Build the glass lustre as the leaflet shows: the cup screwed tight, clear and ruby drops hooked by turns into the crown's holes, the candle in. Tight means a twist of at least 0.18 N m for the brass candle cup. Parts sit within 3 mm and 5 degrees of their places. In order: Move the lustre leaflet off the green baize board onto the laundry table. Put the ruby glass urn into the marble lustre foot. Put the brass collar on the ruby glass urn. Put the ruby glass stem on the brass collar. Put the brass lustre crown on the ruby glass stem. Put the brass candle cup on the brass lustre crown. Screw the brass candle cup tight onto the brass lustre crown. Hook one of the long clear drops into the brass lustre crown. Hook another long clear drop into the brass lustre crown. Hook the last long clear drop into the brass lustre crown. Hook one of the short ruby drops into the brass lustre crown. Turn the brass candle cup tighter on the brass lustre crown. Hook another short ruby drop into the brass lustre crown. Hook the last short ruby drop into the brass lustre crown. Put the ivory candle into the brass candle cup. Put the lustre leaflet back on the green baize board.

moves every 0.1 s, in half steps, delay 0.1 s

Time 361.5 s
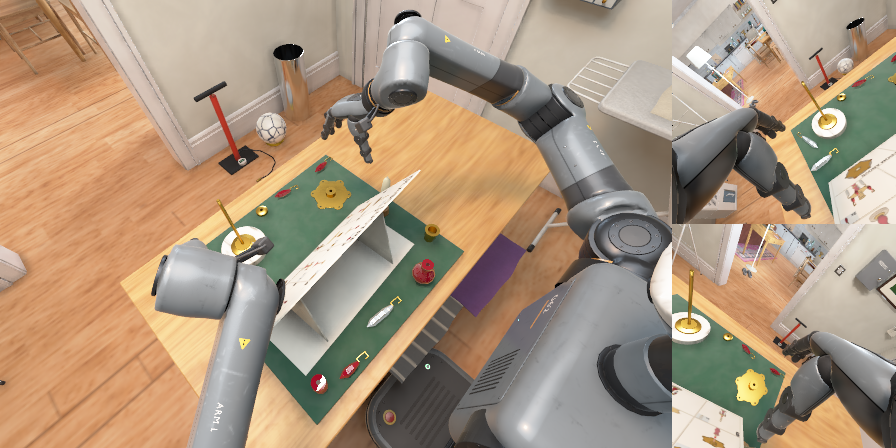C557 R500620379500600500427500569096t517487622i529606624m506607625r482607621e599605381 L442628305500600499572499431096t517513622i529394623m506393625r482393621e462615203

hold
R500494500 L500494500
R500482500e500482500 L500482500e500482500
R500466500e500466500 L500466500e500466500
R501452498e500456500 L501452498e499456502
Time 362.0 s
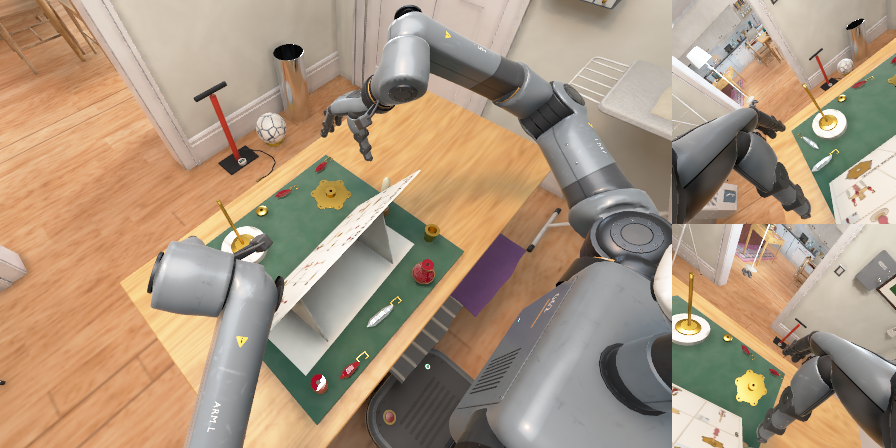C557 R499617379500600500427500569096t517487622i529606624m506607625r482607621e599603381 L442625305500600499572499431096t517513622i529394623m506393625r482393621e462613203

R501450498e498456499 L501450498e500458503
R500460500e500462500 L500460500e500464500
R502462501e500462500 L500464500e500462500
R500464500e500464500 L500464500e500462500
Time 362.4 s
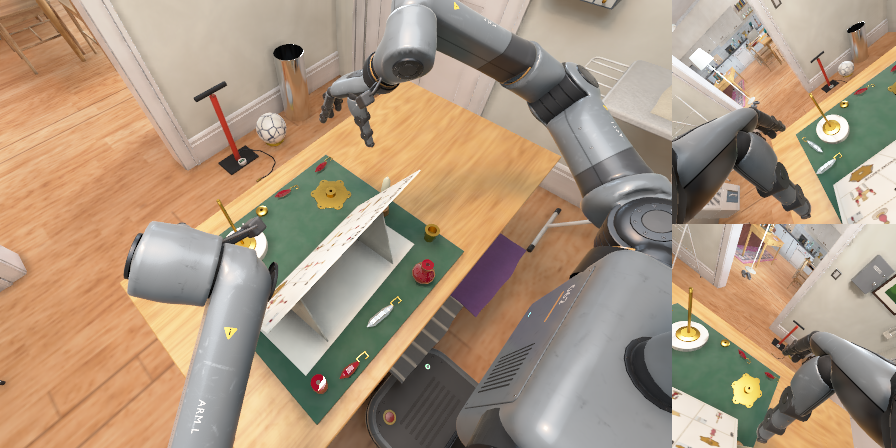C557 R500608379500600500427500569096t517487622i529606624m506607625r482607621e599594381 L442615305500600499572499431096t517513622i529394623m506393625r482393621e462604204

R500466500e500466500 L500464500e500464500
R500470500e502466501 L500468500e501466498
R500480500e504472501 L500480500e502472497
hold
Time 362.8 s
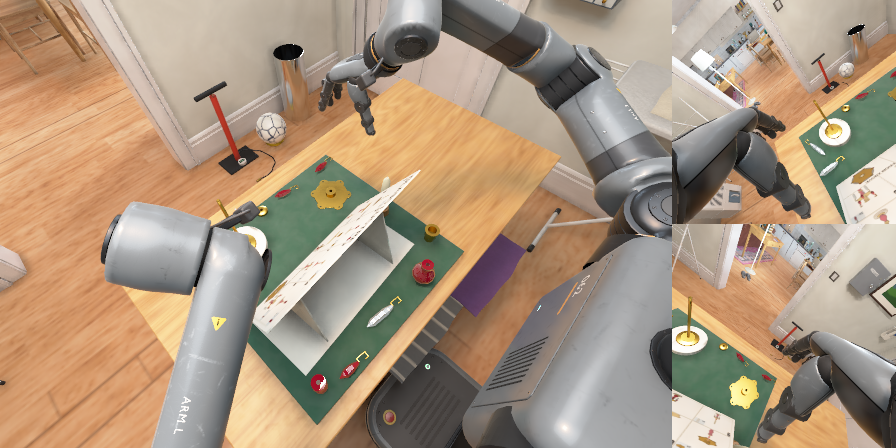C557 R500600379500600500427500569096t517487622i529606624m506607625r482607621e599586381 L442608305500600499572499431096t517513622i529394623m506393625r482393621e462596204

hold
hold
hold
hold
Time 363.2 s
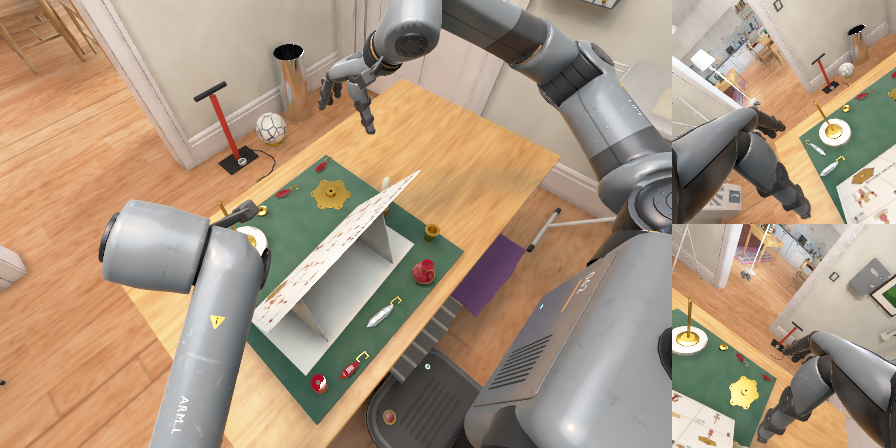C557 R500600379500600500427500569096t517487622i529606623m506607625r482607621e599585381 L442608305500600499572499431096t517513622i529394623m506393625r482393621e462595203

R503488485507506500500t500505501i499495501m500494500r500495500 L494496484
R504480466514512500500t500511502i499489501m500489500r501489500 L486494465
R506470436523516502500t500511501i499489501m500488500r501488500 L473492439
R507464411530520502500t500512500i499488500m500488500r501489500 L462492419
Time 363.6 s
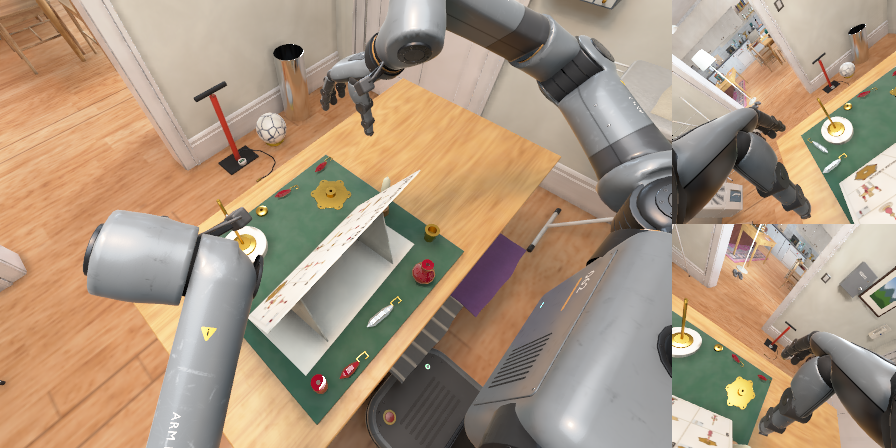C557 R500598375499600507432495573086t517495624i528597625m506599625r483599621e598583380 L440607300500600499572499431096t517513622i529394623m506393625r482393621e463594200

R509470391534520504500t500511500i499488500m500488500r501488500e448434480 L455490404e551468421
R510480382533516506500t500512500i499489500m500488500r501488500e447410467 L453488400e541512436
R511496378530508509500t500507500i499489500m500488500r501488500e447404457 L455488404e530548458
R512512373526498511500t500505500i500495500m500495500r500495500e447406447 L456490410500498500500
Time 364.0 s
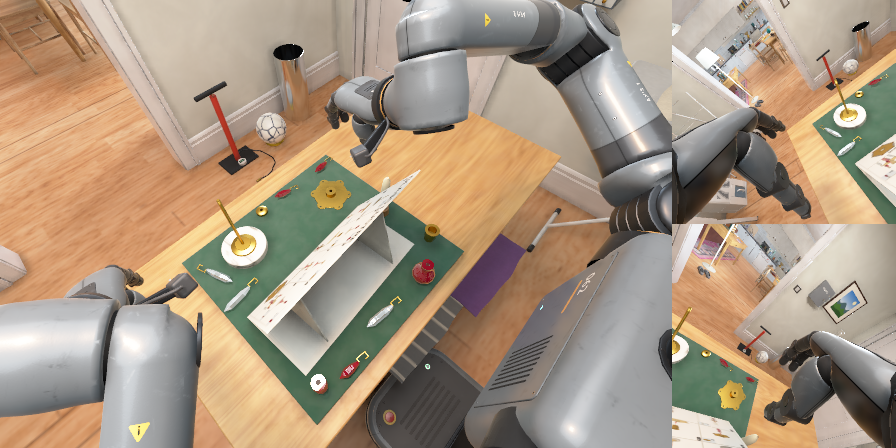C557 R502592352497595531442473577058t517509624i527583625m506584625r484584621e588569376 L430605280500600500572500431096t517513622i529394623m506393625r482393621e473591184

R512532376517488514500t500504500i500496500m500496500r500496500e455416443 L463492427
R512546380509480519500t500504500e463424442 L476496448
R513556396502472521500t500504500e472444450 L488498472
R510560417495470521500i500497500m500498500e476480475
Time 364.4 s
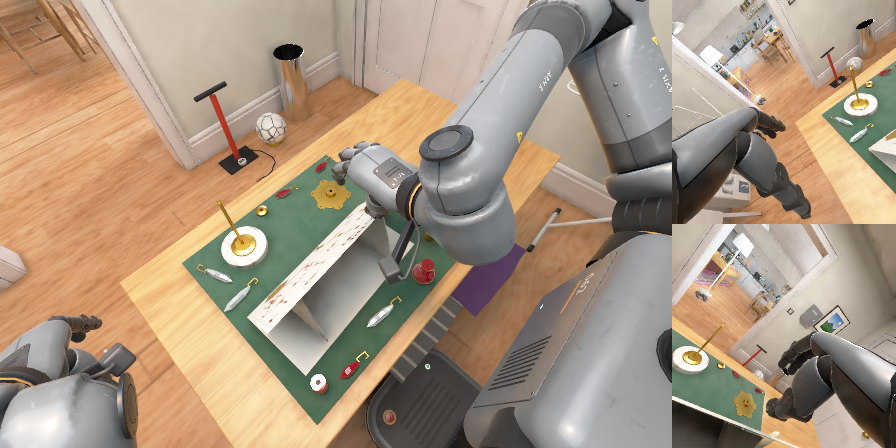C557 R504600326481589542439456566048t517514624i526578625m506578625r485578621e578551364 L423604266500600501572500431096t517513622i529394623m506393625r482393621e476600179

R506552443492472519500t499500500i500500499m500499500
R503538465492478514500t500501500i500501500
R503522482494488508500i500501500
hold
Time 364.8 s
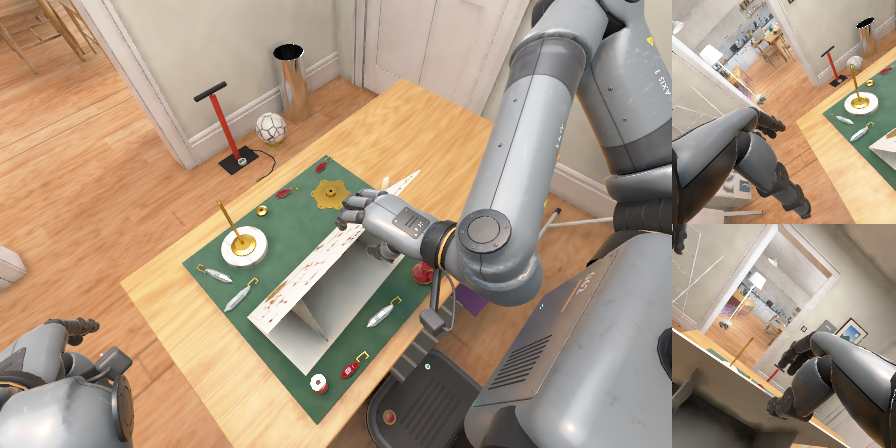C557 R505610315464587533434451557045t517515624i526578625m506577625r485578621e573549361 L423604266500600500573500431096t517513622i529394623m506393625r482393621e477601179

hold
hold
hold
R499500502
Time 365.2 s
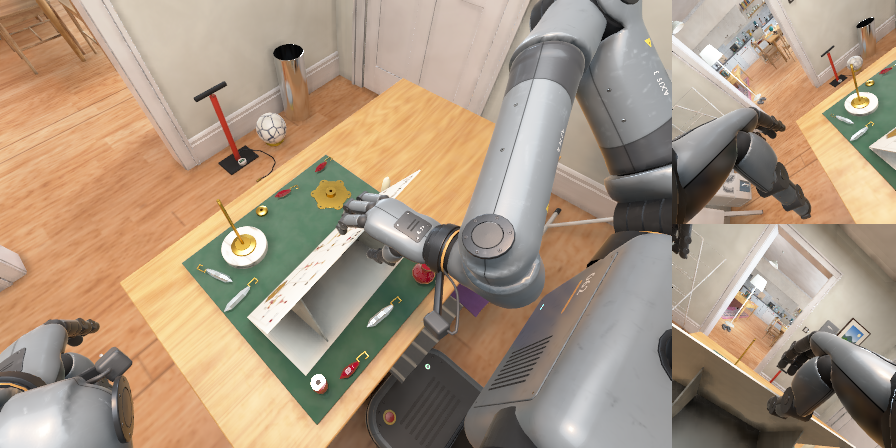C557 R505610314463587532434451557045t517516624i526577625m506577625r485578621e573550361 L423604266500600500573500431096t517513622i529394623m506393625r482393621e477601179

hold
R499504502
R495514507
R492526514
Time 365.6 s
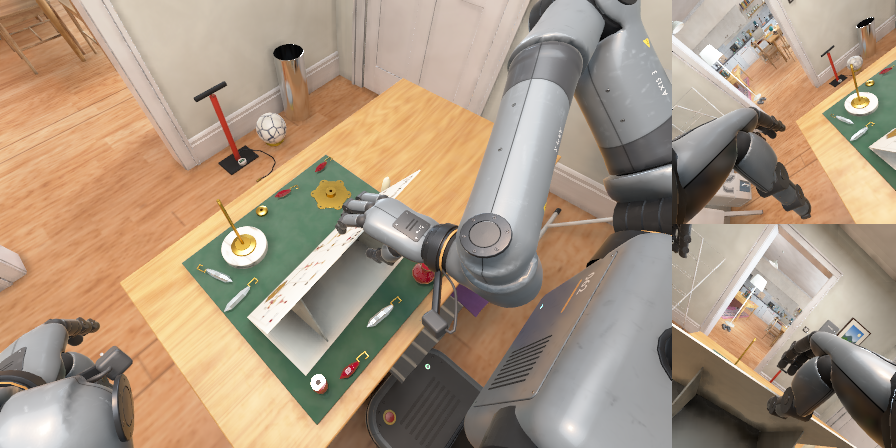C557 R504611315463587532434451557045t517516624i526577625m506577625r485578621e573550361 L423604266500600500573500431096t517513622i529394623m506393625r482393621e477601179

R487534518 L500500500
R484538518
R483540517
R484540516
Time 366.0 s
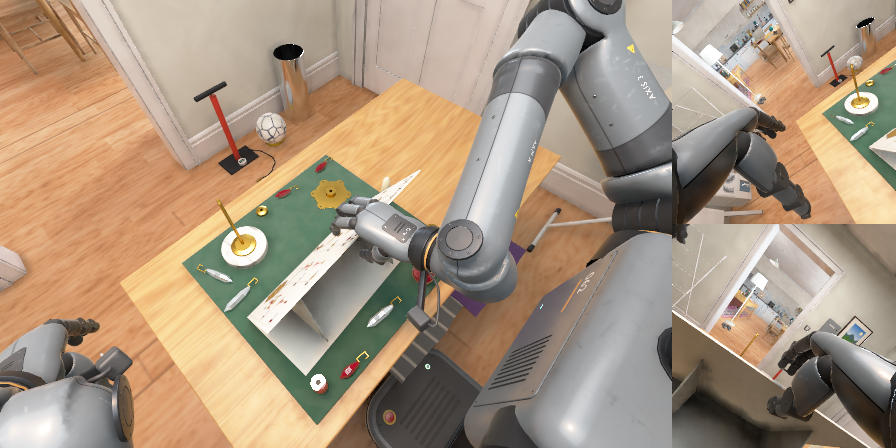C557 R501619318463587532434451557045t517516624i526577625m506577625r485578621e572553363 L423604266500600500573500431096t517513622i529394623m506393625r482393621e477601179

R486536512
R489528509
R494514505
hold
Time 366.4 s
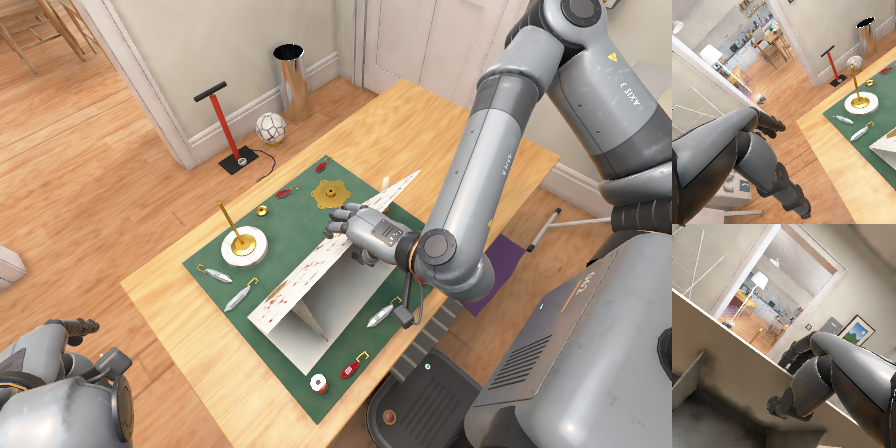C557 R498626321463587532434451557045t517516624i526577625m506577625r485578621e569557363 L423604266500600500573500431096t517513622i529394623m506393625r482393621e477601179

hold
Rt500504500i500496500m500496500r500496500
Rt500505500i500495500m500495500r500495500
Ri500495500m500495500r500495500
Rt500504500i500495500m500495500r500495500
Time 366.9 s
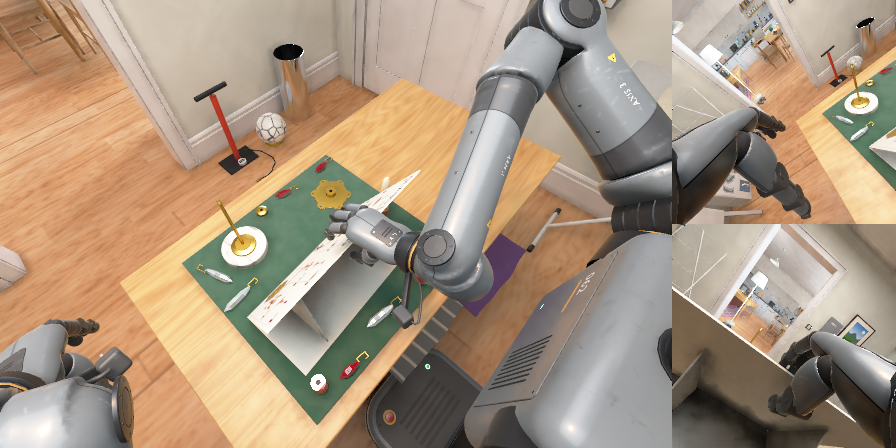C557 R498626321463587532434451557037t517520624i526573625m506573625r485574621e569558363 L423604266500600500573500431096t517513622i529394623m506393625r482393621e477601179

Rt500504500i500495500m500495500r500494500
Rt500504500i500495500m500495500r500495500
Rt500504500i500495500m500495500r500494500
Rt500504500i500495500m500495500r500494500
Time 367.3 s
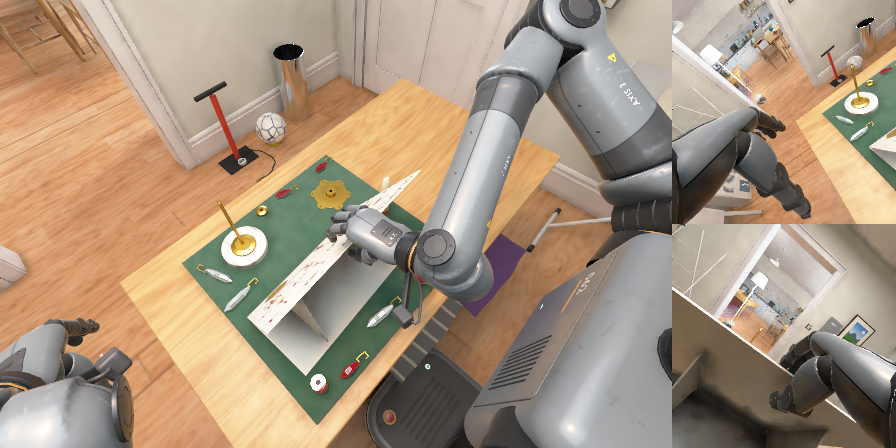C557 R498626321463587532434451557027t517524624i525567625m506567625r486568621e569558363 L423604266500600500573500431096t517513622i529394623m506393625r482393621e477601179

Rt500504500i500495500m500495500r501494500
Rt500505500i500495500m500495500r501494500
Rt500505500i500495500m500495500r501494500
Rt500505500i499495500m500495500r501494500
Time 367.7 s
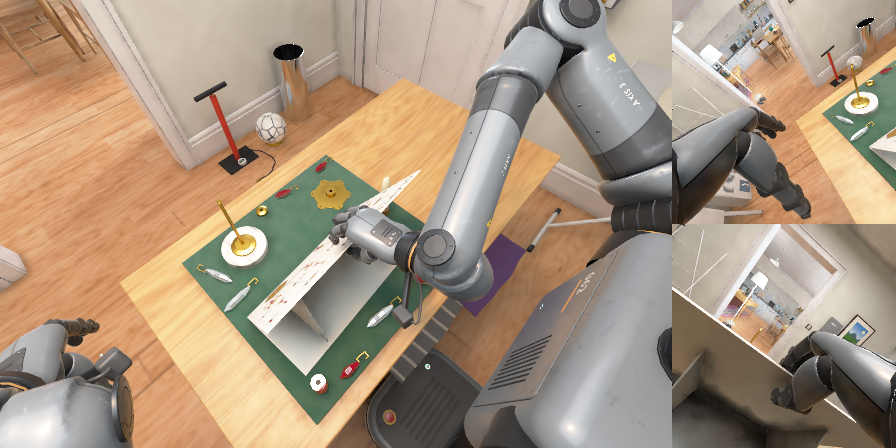C557 R498626321463587532434451557015t517529624i525561625m506561625r486560621e569558363 L423604266500600500573500431096t517513622i529394623m506393625r482393621e477601179

Rt500505500i499494500m500495500r501494500
Rt500505500i499494500m500494500r501494500
Rt500505500i499494500m500494500
Rt500505500
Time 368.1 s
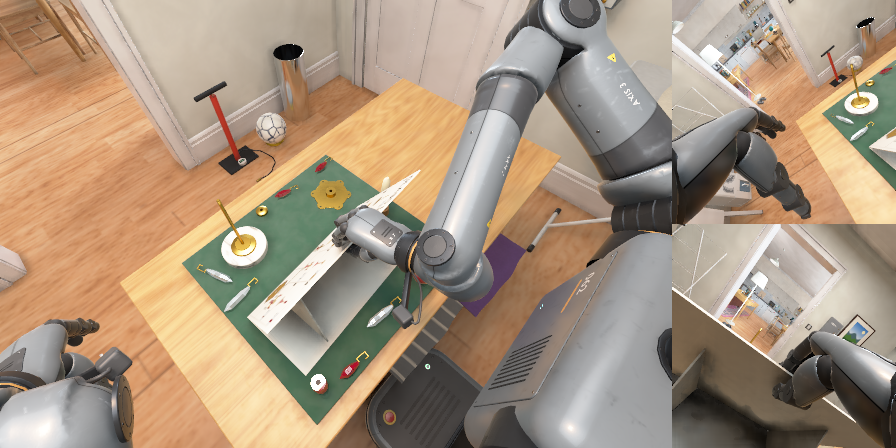C557 R498626321463587532434451557003t517535624i524554625m506554625r487553622e569558363 L423604266500600500573500431096t517513622i529394623m506393625r482393621e477601179

Rt500503499i500497499m500499499r500498499
Rt501515494i499492496m500496497r500496498
Rt503525489i499486493m500493496r500495498
Rt504530486i499484492m500492495r500495498
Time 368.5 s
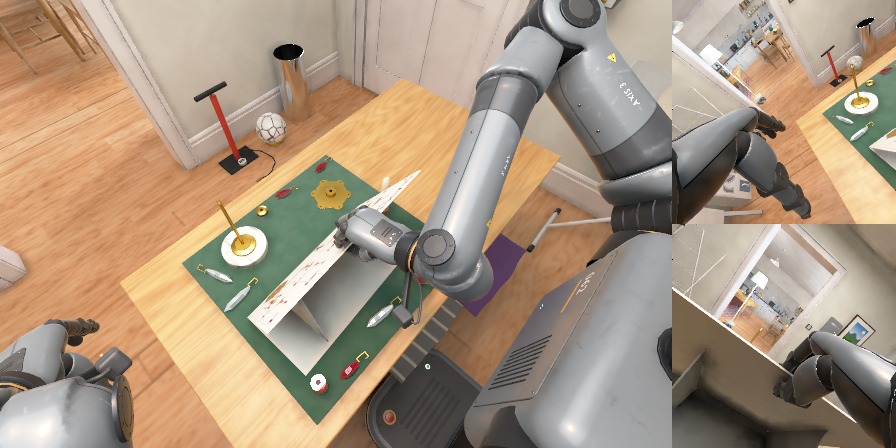C557 R498626321463587532434451557000t517537623i524551624m506552624r487552621e569558363 L423604266500600500573500431096t517513622i529394623m506393625r482393621e477601179

hold
Rm500492496r500494497
hold
hold
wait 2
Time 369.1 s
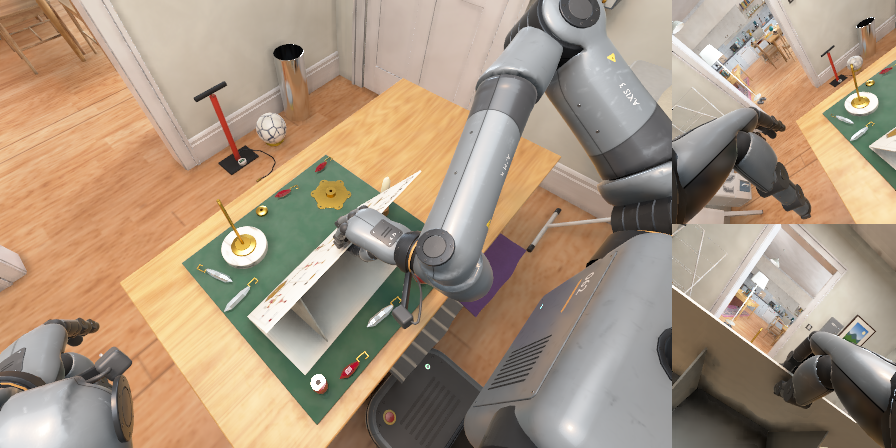C557 R498626321463587532434451556000t517538623i524551624m506552624r487551621e569558363 L423604266500600500573500431096t517513622i529394623m506393625r482393621e477601179

hold
R503496500
hold
hold
hold
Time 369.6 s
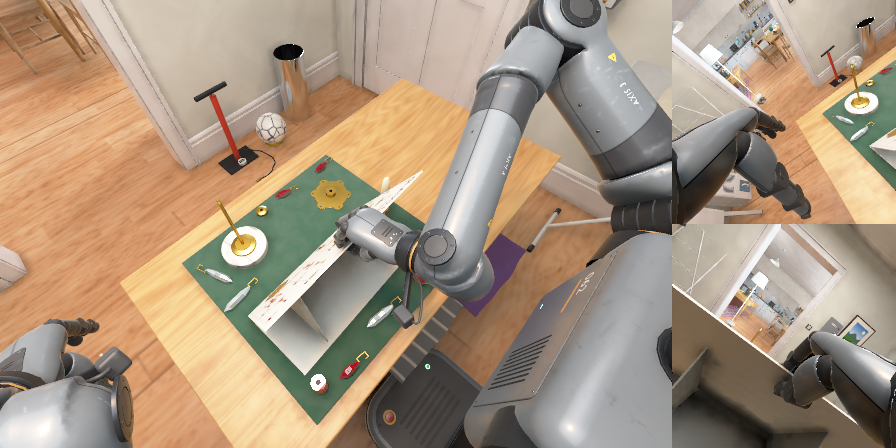C557 R499626321463587532434451556000t517538623i524551624m506552624r487551621e569557363 L423604266500600500573500431096t517513622i529394623m506393625r482393621e477601179

R490494507495500497500
R477488518491500491500
R469484530488500486500t505529486r500496498
R463482535486500482500
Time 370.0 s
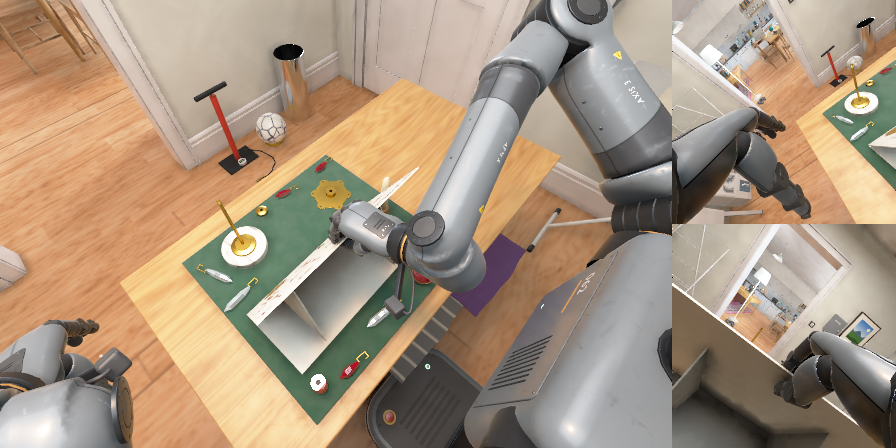C557 R495624323467590528431456558000t517538623i524551624m506551624r487551621e571557365 L423604265500600500573500431096t517513622i529394623m506393625r482393621e477601179

R460480535486500482500
R459480537484500484500
R459478537484500484500
R462476532486500485500
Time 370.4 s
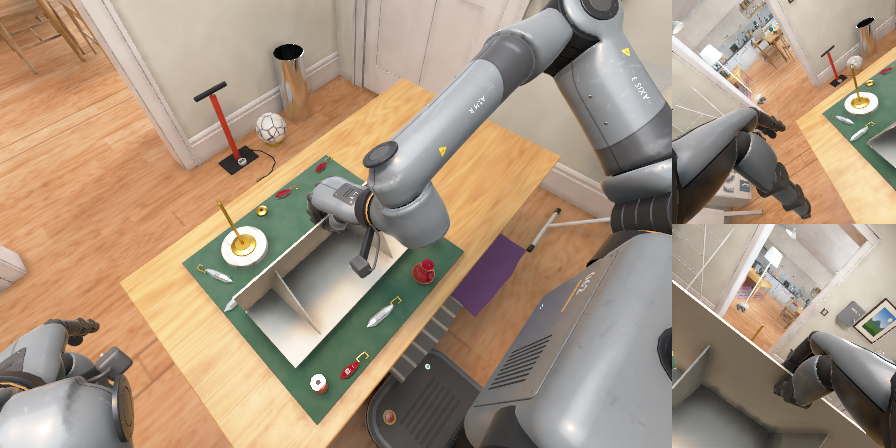C557 R487620331479596518427472562000t517538623i524552624m506551624r487551621e577558368 L423604266500600500573500431096t517513622i529394623m506393625r482393621e477601179

R475458521490500490500
R491440509
R500428500i499482492r500497499
R503428500
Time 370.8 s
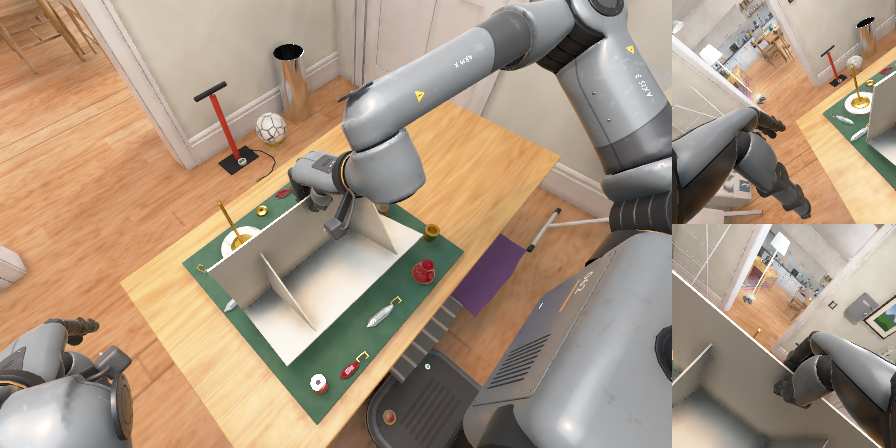C557 R483611334485598512425481564000t517538623i524552625m506551624r487550620e578557368 L422604266500600500573500431096t517513622i529394623m506393625r482393621e477601179

R503430500
R500430500
R500430500
R500430500
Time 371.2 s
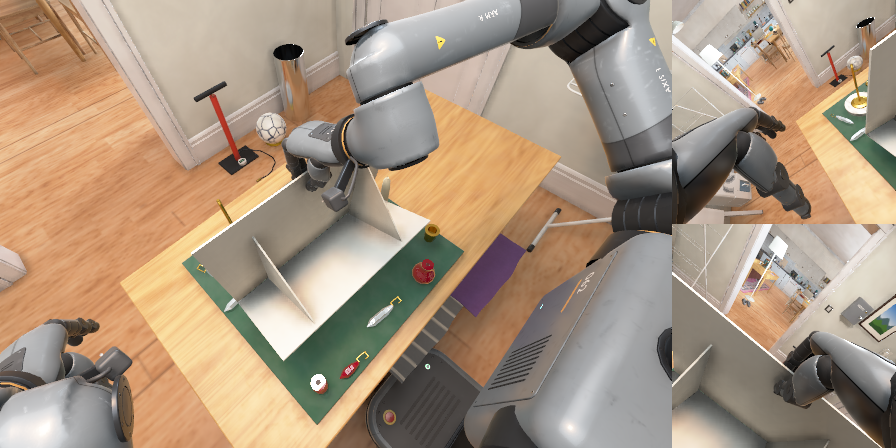C557 R483596334485598512425481564000t517538623i524552625m506551624r487550621e581553367 L423604266500600500573500431096t517513622i529394623m506393625r482393621e477601179

R500428500
R501430498
R500430500
R502430501
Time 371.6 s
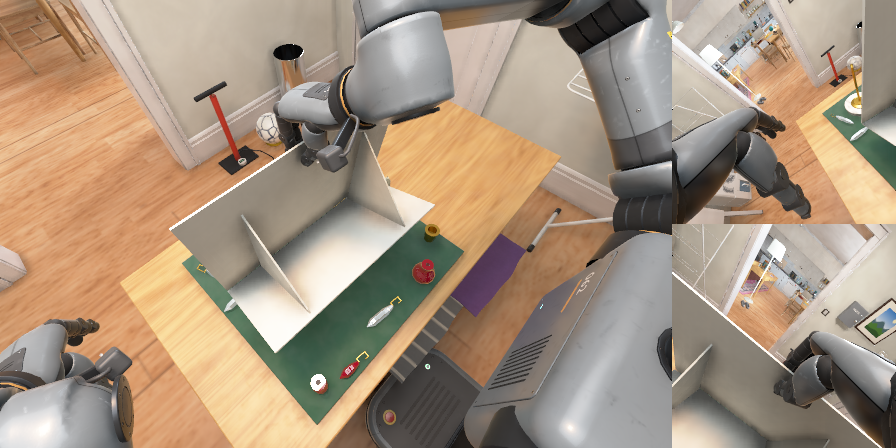C557 R483581334485598512425481564000t517538623i524552625m506551624r487550621e582549365 L423604266500600500573500431096t517513622i529394623m506393625r482393621e477601179

R504434505500502500500
R512440514500506500500
R533462540500514500500
R553484570500522500500
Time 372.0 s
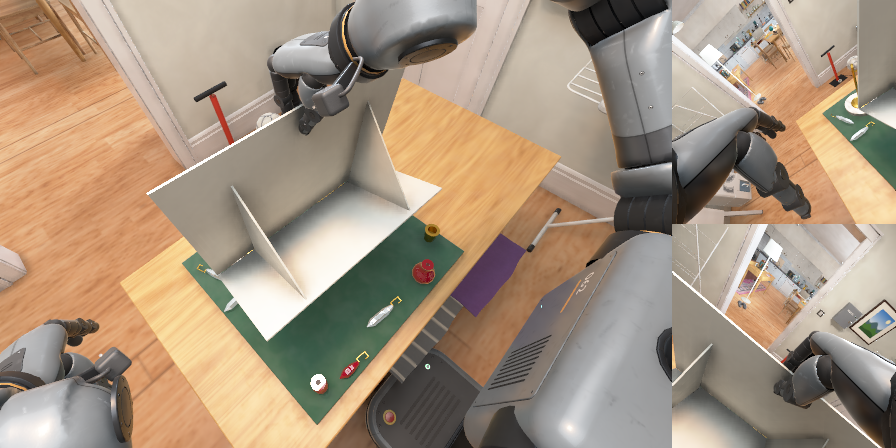C557 R485568336485598513427481566000t517538623i524552625m506551624r487550621e583545362 L422604265500600500573500431096t517513622i529394623m506393625r482393621e477601179

R567496589500528500500
R571498593500528500500
R571500590501528498500e566504515
R568500588501530498500e563506511
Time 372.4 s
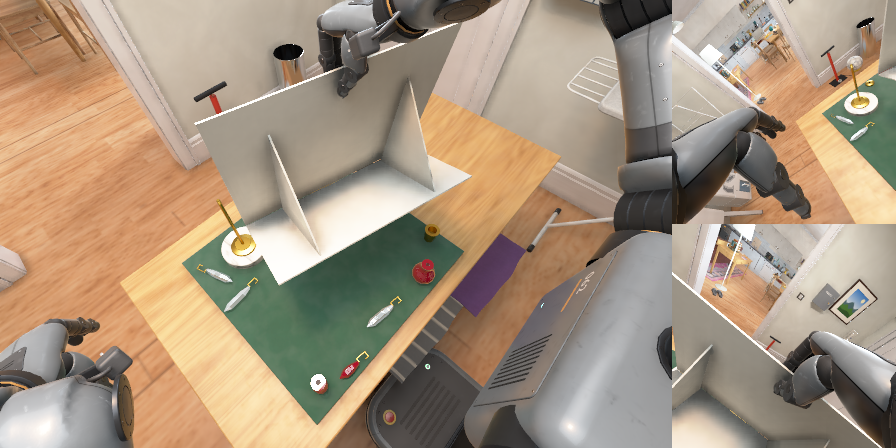C557 R499567356488598515442480579000t517538623i524552625m506551624r487550621e595546367 L423604266500600500573500431096t517513622i529394623m506393625r482393621e477601179

R567496585500530500500e559510507
R569498589500530497500e557512506
R571498590501530498500
R572500588500530500500
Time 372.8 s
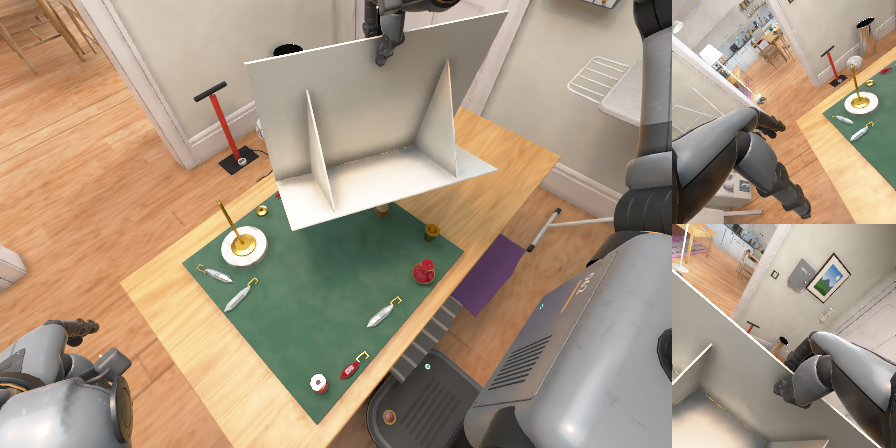C557 R514567375492598517461481590000t517538623i524552625m506551624r487550621e609548369 L423604265500600500573500431096t517513622i529394623m506393625r482393621e477601179

R572498588500530500500
R570498587501530498500
R570498584501530498500
R572498586501530498500
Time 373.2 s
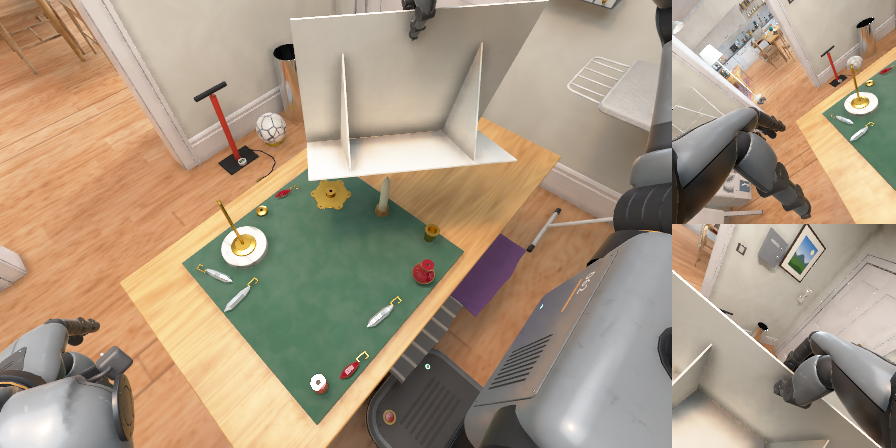C557 R529567394496598519482481596000t517538623i524552625m506551624r487550621e620552369 L423604266500600500573500431096t517513622i529394623m506393625r482393621e477601179

R573498587501530498500
R573500587498530499500
R574498585500530500500
R574498585501532498500
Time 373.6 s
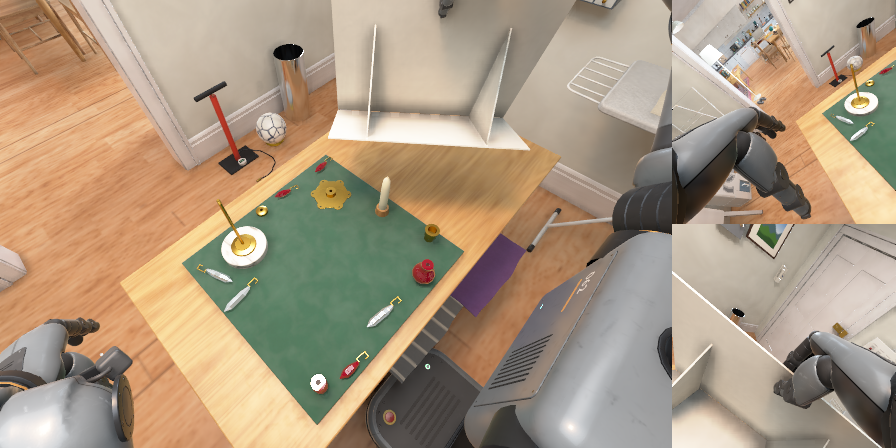C557 R545567413500598519504481598000t517538623i524552625m506551624r487550621e627555369 L423604266500600500573500431096t517513622i529394623m506393625r482393621e477601179

R573498584501532498500t504528487i498481491e513502495
R574498585500530500500
R573496584500530500500
R576498583501530498500
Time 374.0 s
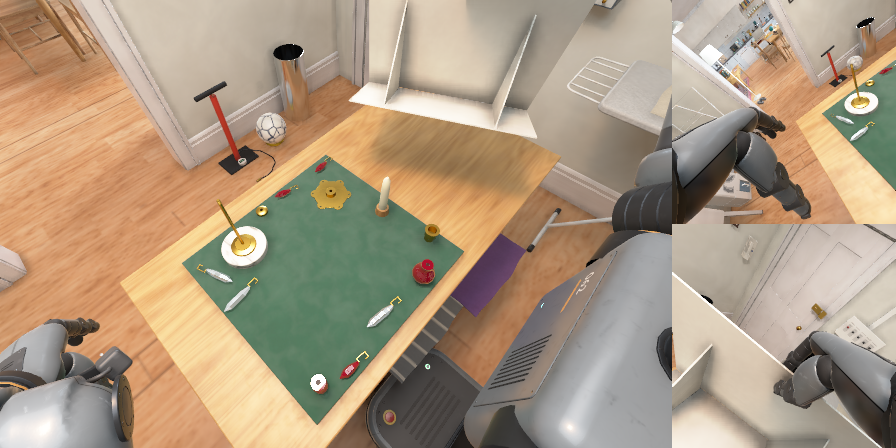C557 R562567432505598518526482595000t517538623i524552625m506551624r487550621e631556368 L423604266500600500573500431096t517513622i529394623m506393625r482393621e477601179

R574500582503530500500
R574500582503532500500
R574498582501532498500
R572498581501530498500
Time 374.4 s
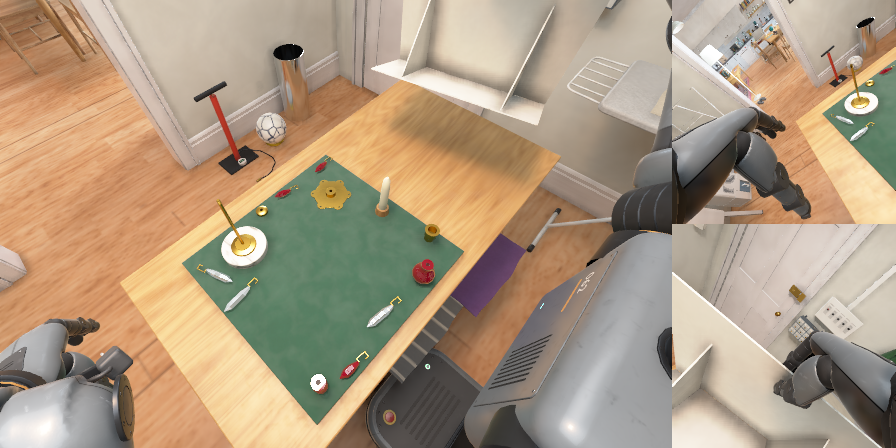C557 R578567450509598516548481586000t517538623i524552625m506551624r487550621e629557369 L423604266500600500573500431096t517513622i529394623m506393625r482393621e477601179

R565506574501528498500
R553516560503522500500
R529536535503512500500
R509554511
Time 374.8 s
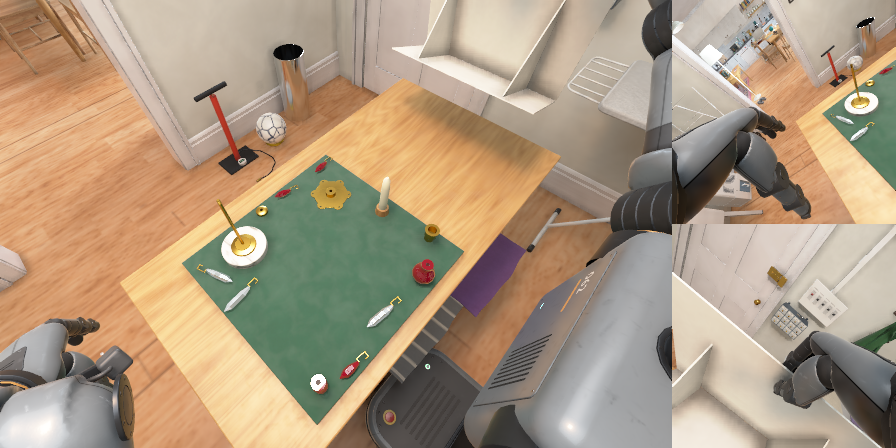C557 R592571465512598514563481575000t517538623i524552625m506551624r487550621e622558372 L423604266500600500573500431096t517513622i529394623m506393625r482393621e477601179

R500562500
R500564497
R500564497
R498566499
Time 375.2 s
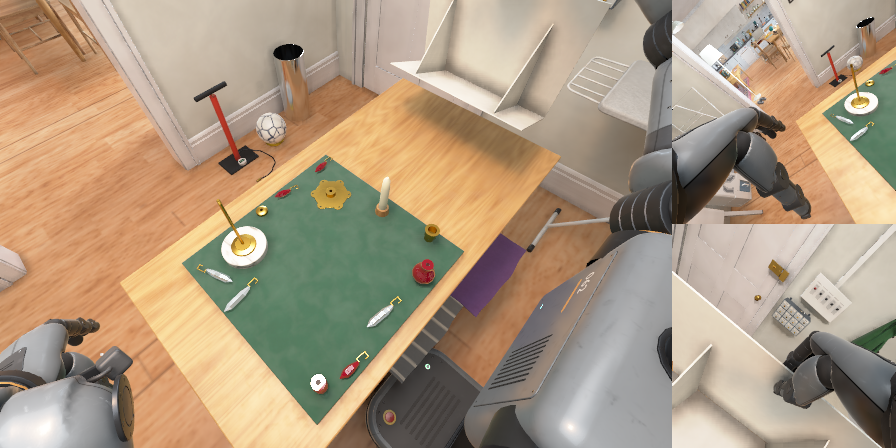C557 R592585466513598515563481575000t517538623i524552625m506551624r487550621e626562372 L423604266500600500573500431096t517513622i529394623m506393625r482393621e477601179

R498566499
R500566497e510506500
R500566497e509510501
R500562497e506510502
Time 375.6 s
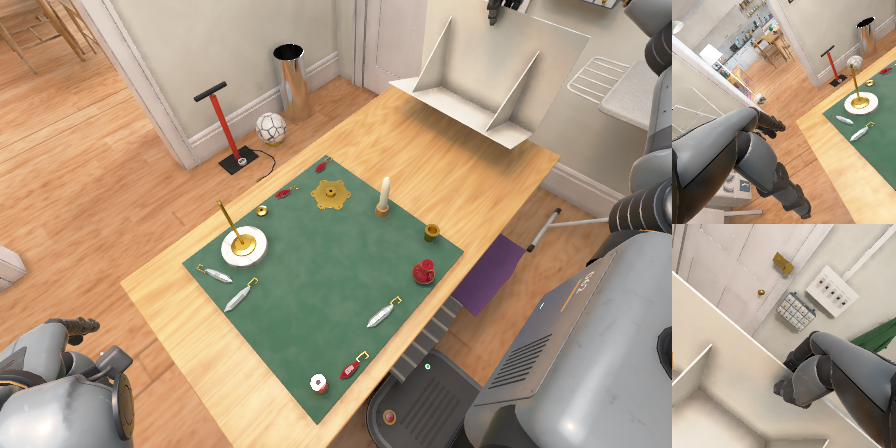C557 R592600466513598515563481575000t517538623i524552625m506551624r487550621e629565372 L423604266500600500573500431096t517513622i529394623m506393625r482393621e477601179

R501564498e505514503
R501562498e504516505
R500558497i498481490r500498500e502512504
R500548497
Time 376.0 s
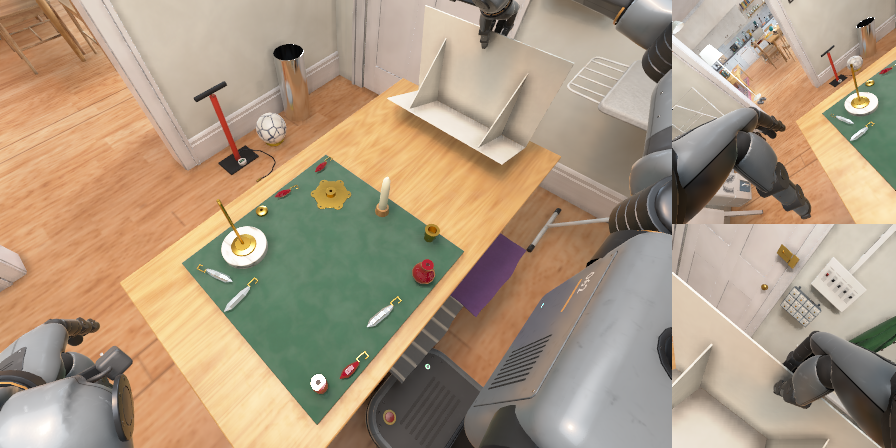C557 R592614465513598515563481575000t517538623i524552625m506551624r487550621e631568373 L423604266500600500573500431096t517513622i529394623m506393625r482393621e477601179

R500532497
R498522496r500497499
R491514489505500496500
R483514478509500491500
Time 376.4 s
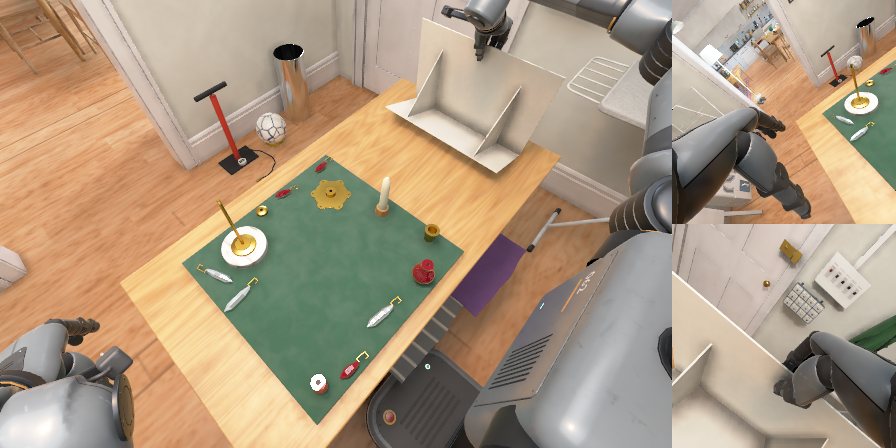C557 R591621465513598515563480575000t517538623i524552625m506551624r487550621e630569373 L423604266500600500573500431096t517513622i529394623m506393625r482393621e477601179

R477516471511500491500
R473520466513502489500
R473522466514502488500
R476522468514500488500
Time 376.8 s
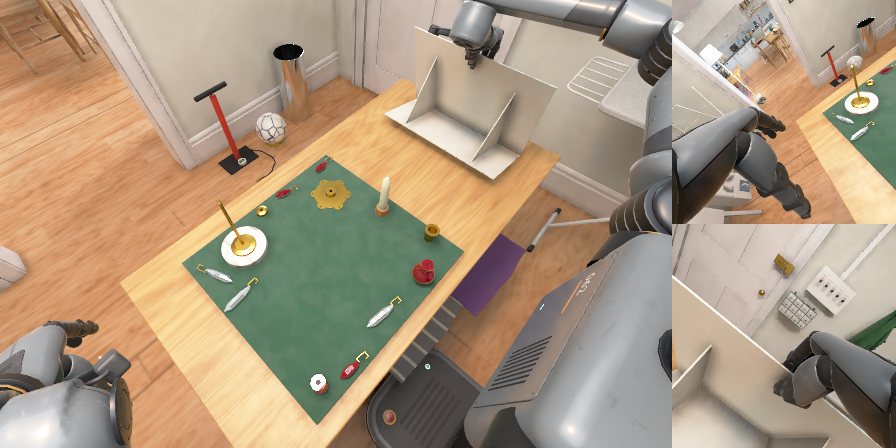C557 R585624459520595524562469572000t517538623i524552624m506551624r487550621e630570374 L422604265500600500573500431096t517513622i529394623m506393625r482393621e477601179

R490516480
hold
hold
hold
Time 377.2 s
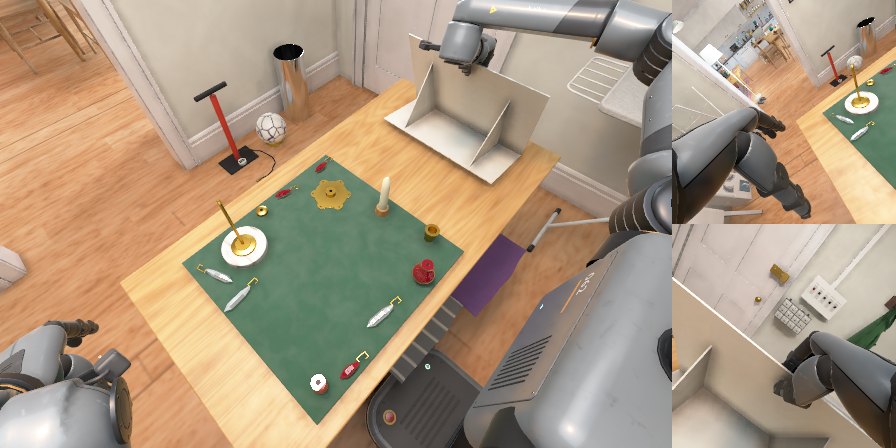C557 R583625455524593529560462571000t517538623i524552624m506551624r487550621e629570374 L422604265500600500573500431096t517513622i529394623m506393625r482393621e477601179

R492512487505500493500
R480518473511500488500
R475518470513500489500
R480516476511502491500t503522491i499486494m500495498
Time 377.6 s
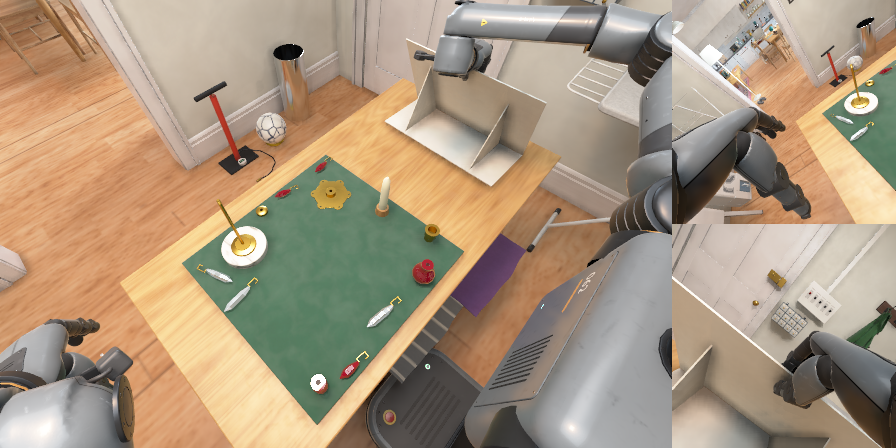C557 R580628452529590534558456569000t517538623i524552624m506551624r487550621e627570375 L423604266500600500573500431096t517513622i529394623m506393625r482393621e477601179

R490508486t501508497i500495498m500498499r500499500
R498502496t500499500i500501500m500501500r500501500
Rt500499500i500501500r500501500
Rt500499500i500502500m500502500r500502500
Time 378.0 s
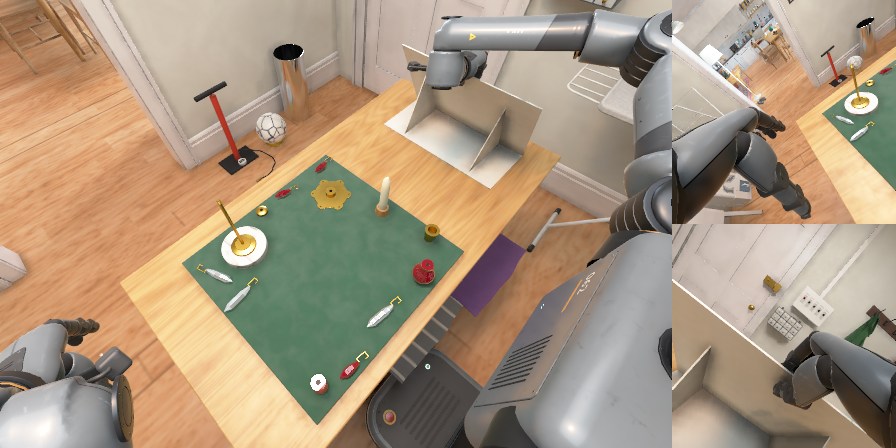C557 R578629450532587537557451566000t517536623i524553625m506552624r487551622e624571376 L423604266500600500572500431096t517513622i529394623m506393625r482393621e477601179

Rt500498500i500502500m500502500r500502500
Rt500494500i501507500m500508500r499507499
Rt500489500i501512499m500513500r499512499
Rt500485500i501515500m500512500r499515500
Rt500490500i501512500m500512500r499511500
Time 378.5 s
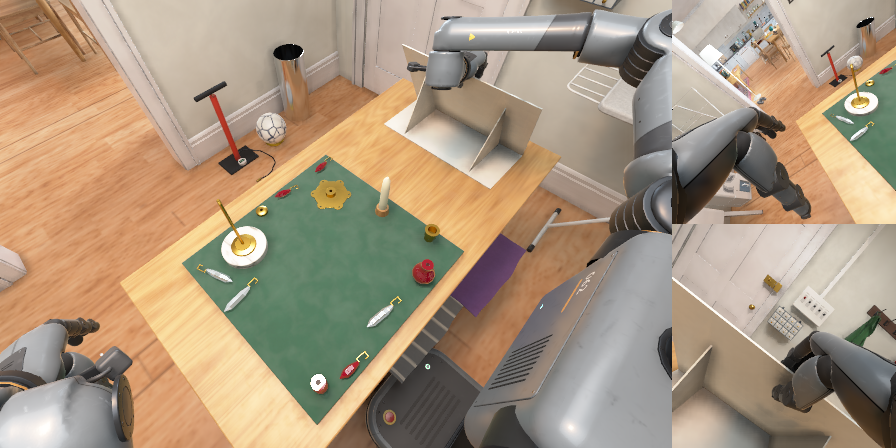C557 R578629450532587537557451566014t517530623i525560625m506560624r486558621e624571376 L423604266500600500573500431096t517513622i529394623m506393625r482393621e477601179

Rt500496500r499509500
hold
hold
hold
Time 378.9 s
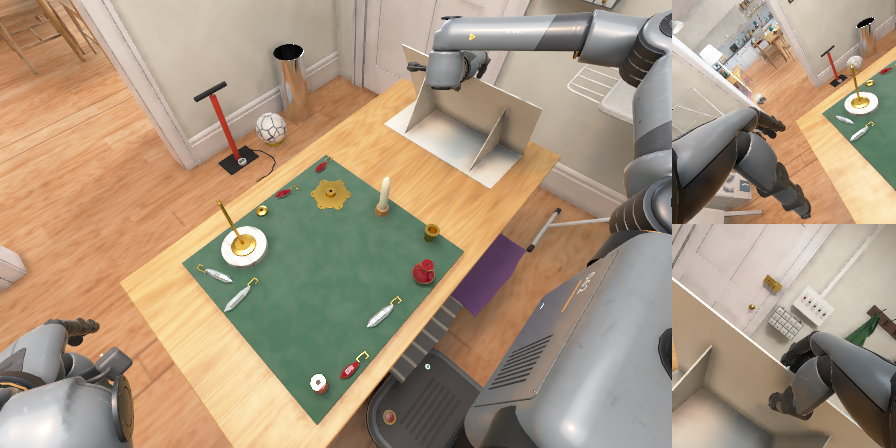C557 R578629450532587537557451566035t517521623i526572625m506572624r485571621e624571376 L423604266500600500573500431096t517513622i529394623m506393625r482393621e477601179

hold
hold
R496486492
R490470486
R484454481
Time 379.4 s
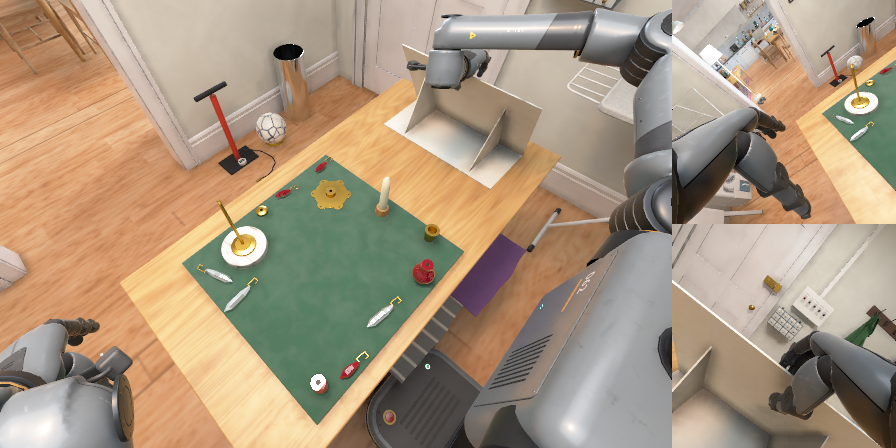C557 R577627449531587537557451566035t517521623i526572625m506572624r485572621e624571376 L423604266500600500573500431096t517513622i529394623m506393625r482393621e477601179

R481450479
R484454481501500498500
R489464485
R493480493
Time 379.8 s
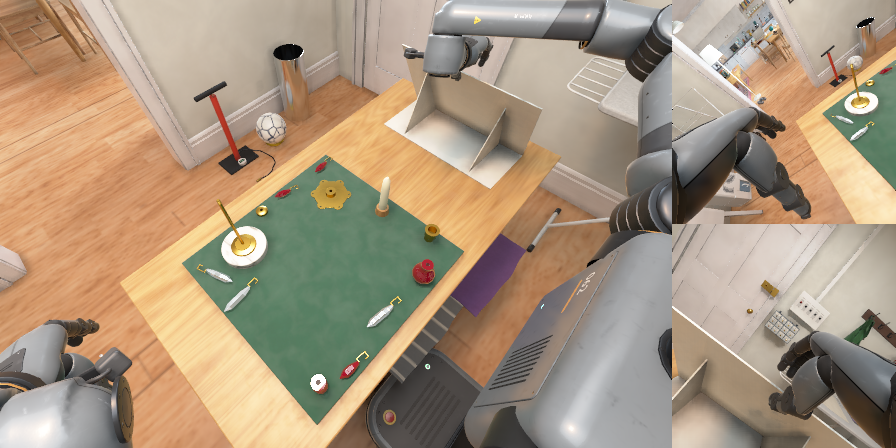C557 R574617445532587538556451566035t517521623i526572625m506572624r485572621e625568375 L423604265500600500573500431096t517513622i529394623m506393625r482393621e477601179

hold
R500500500
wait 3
Rt499499501i500502501
Rt499492501i501510502m500492496r500495498
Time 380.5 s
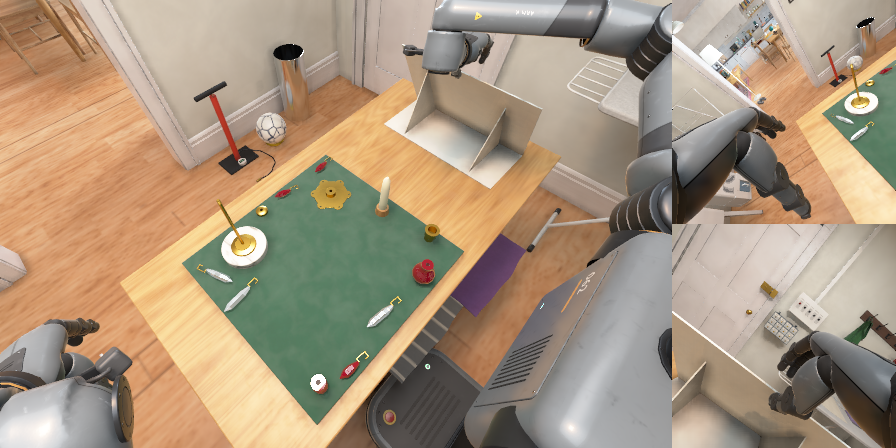C557 R574616444532587537556451566035t517521623i526572625m506572624r485572621e625568375 L423604266500600500573500431096t517513622i529394623m506393625r482393621e477601179

Rt500480501i502519502m500479480r501481487
Rt501475500i503526499m500473462r502470468
Rt500475497i502522497m500482458r501475455
Rt500484497m500493474r500489463
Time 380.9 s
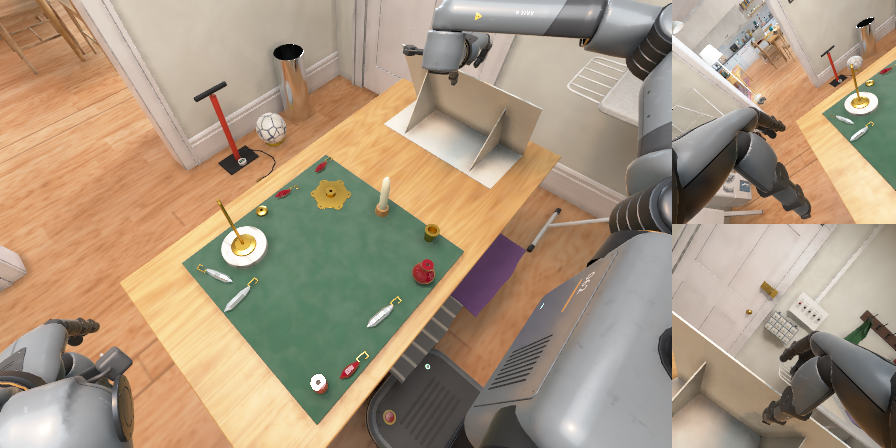C557 R574616444532587537556451566056t517499625i528597626m506546594r487546597e625568375 L423604266500600500573500431096t517513622i529394623m506393625r482393621e477601179

Rm500498491r500497482
Rm500500497r500499494
Rr500500496
R499498492499500502500t500505501i499495501r500501497
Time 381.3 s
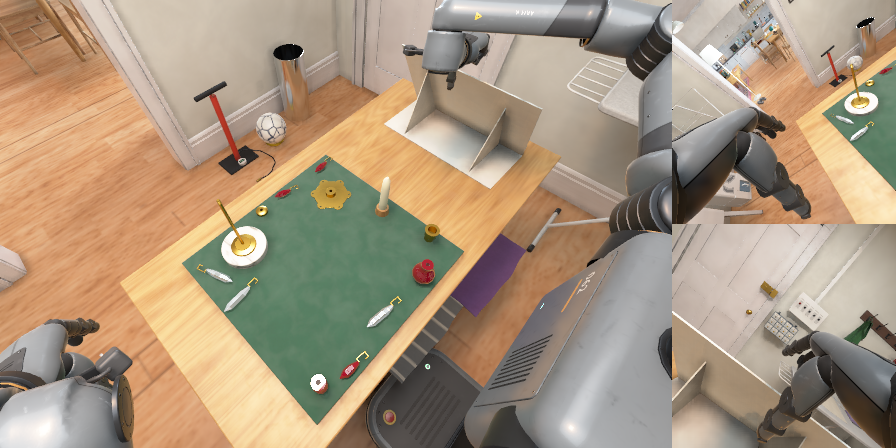C557 R574616444532587537556451566070t517487622i529605624m506543576r487539569e625568375 L423604266500600500573500431096t517513622i529394623m506393625r482393621e477601179

R493498478499500504500t500510502i499489501
R485496455497502510500t500511501i499489500
R476496427498504516500t500512501i499489500
R471498403498506520500t500511500i499488500
